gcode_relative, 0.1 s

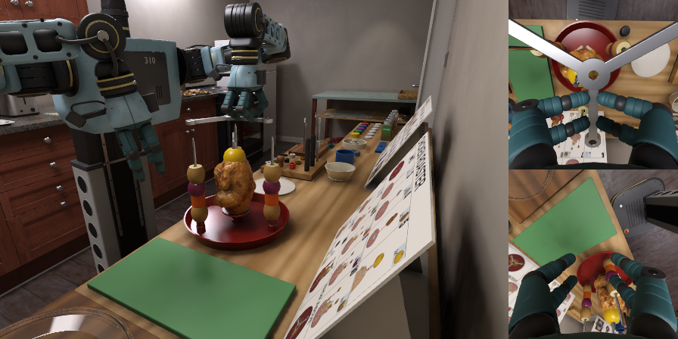R 376 -177 1018, 7 16 -98, -92 38 -1, 48, tips 18 -32 131, 19 32 132, -19 32 132, -19 -32 131. L 422 71 1058, 0 0 -100, -14 99 0, 6, tips 19 11 108, 19 -11 108, -19 -11 108, -19 11 108. Base. Camera 856 -477 1197, -57 75 -34, 80 60 -2

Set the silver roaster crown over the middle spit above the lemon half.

T1 G91 G1 X0.0 Y0.0 Z0.0 A0.0 B0.0 C0.0 S48.2
T2 G91 G1 X6.0 Y-4.8 Z-1.6 A0.0 B0.0 C0.0 S0.0
